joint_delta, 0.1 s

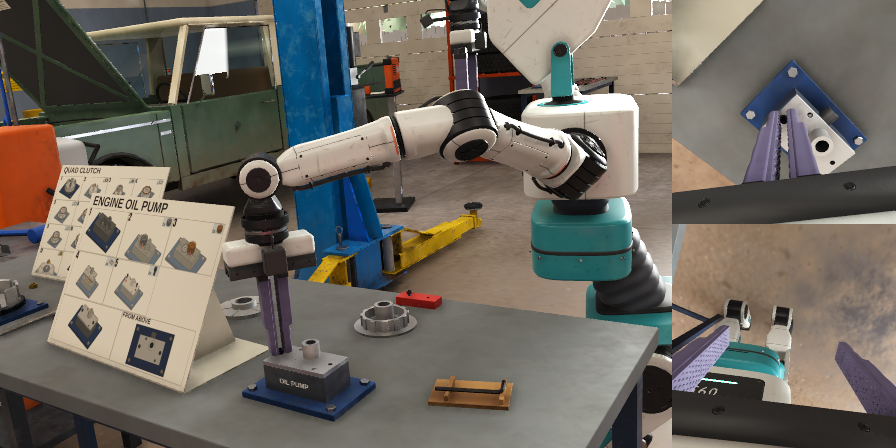R joints 157 31 -104 98 150 -104 68, 279 -121 342, 0 0 -100, 0 -100 0, 128. L joints -46 125 17 53 -50 80 105, 465 618 71, 0 1 -100, -80 -60 0, 9. Torso joints 282. Base. Camera 21 1529 493, 34 -91 -24, -94 -32 -10

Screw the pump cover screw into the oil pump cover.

L495488529501475509217491 B500500500
